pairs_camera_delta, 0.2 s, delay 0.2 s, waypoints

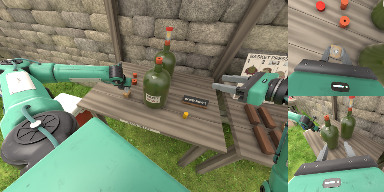R 285 -51 386, -50 -28 82, 80 -50 32, 54. L -126 -65 737, 8 22 97, 99 11 -10, 36. Camera 578, 0 -69 -72

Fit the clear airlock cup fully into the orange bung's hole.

R: position x=-9 y=+37 z=+53 rotation rx=-9.0 ry=+8.0 rz=+7.5 | L: position x=+10 y=-30 z=-43 rotation rx=+0.2 ry=+0.1 rz=+0.2 grip=-10
